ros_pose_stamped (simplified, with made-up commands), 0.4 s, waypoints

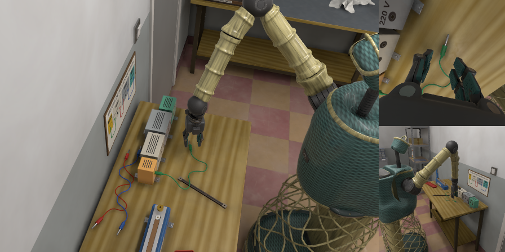R 626 -251 79, 0 -1 -100, -100 -1 0, 50. Camera 930 1011 1518, -15 -68 -72, -99 13 8
pose: {position: {x: 0.6265, y: -0.2509, z: 0.0791}, orientation: {x: 0.709, y: -0.705, z: 0.004, w: 0.002}}
gripper: {position: 0.0500}

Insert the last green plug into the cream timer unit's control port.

pose: {position: {x: 0.6263, y: -0.2511, z: 0.0754}, orientation: {x: 0.710, y: -0.704, z: 0.001, w: 0.003}}
